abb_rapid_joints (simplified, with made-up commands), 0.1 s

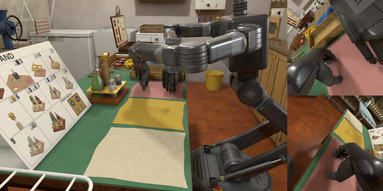R joints 95 10 -97 106 79 -47 10, 346 149 14, 0 0 -100, 0 100 0, 52, tips 15 13 124, 21 80 125, 4 80 125, -12 81 122, -28 83 109. L joints 89 48 -87 95 112 -61 -52, 488 144 15, 0 0 -100, 1 100 0, 51, tips 15 -13 124, 21 -79 125, 4 -80 125, -12 -81 122, -27 -82 109. Torso joints 195. Base. Camera 332 1235 385, 14 -92 -36, -99 -15 0
T_ROB_R: MoveAbsJ [94.9,9.6,-97.0,106.2,78.5,-46.8,9.7], v10, fine, tool0;
T_ROB_R: g_MoveTo 52.2;
T_ROB_R: Set_thumb [15.0,12.6,124.2];
T_ROB_R: Set_index [20.7,79.8,125.2];
T_ROB_R: Set_middle [3.9,79.9,124.9];
T_ROB_R: Set_ring [-12.3,80.7,122.0];
T_ROB_R: Set_little [-27.9,83.2,109.0];
T_ROB_L: MoveAbsJ [89.1,48.2,-87.1,95.0,111.8,-60.9,-51.9], v10, fine, tool0;
T_ROB_L: g_MoveTo 51.0;
T_ROB_L: Set_thumb [14.9,-13.4,124.2];
T_ROB_L: Set_index [20.6,-79.1,125.3];
T_ROB_L: Set_middle [4.0,-79.6,125.0];
T_ROB_L: Set_ring [-12.4,-81.0,121.6];
T_ROB_L: Set_little [-27.2,-82.4,109.1];
Set_torso [194.7];
Set_base [0.0,0.0,0.0];

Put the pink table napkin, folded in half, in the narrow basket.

T_ROB_R: MoveAbsJ [94.7,9.6,-97.2,106.1,78.4,-46.8,9.6], v30, fine, tool0;
T_ROB_R: g_MoveTo 48.8;
T_ROB_R: Set_thumb [15.0,18.7,124.2];
T_ROB_R: Set_index [20.7,78.1,125.2];
T_ROB_R: Set_middle [3.9,79.2,125.0];
T_ROB_R: Set_ring [-12.3,76.2,122.0];
T_ROB_R: Set_little [-27.9,78.7,109.0];
T_ROB_L: MoveAbsJ [88.9,48.1,-87.3,94.8,111.6,-60.9,-51.9], v30, fine, tool0;
T_ROB_L: g_MoveTo 48.7;
T_ROB_L: Set_thumb [15.0,-17.8,124.3];
T_ROB_L: Set_index [21.3,-77.1,125.3];
T_ROB_L: Set_middle [4.0,-79.0,125.2];
T_ROB_L: Set_ring [-12.4,-76.0,121.6];
T_ROB_L: Set_little [-27.2,-77.9,109.1];
Set_base [0.0,-0.1,0.0];
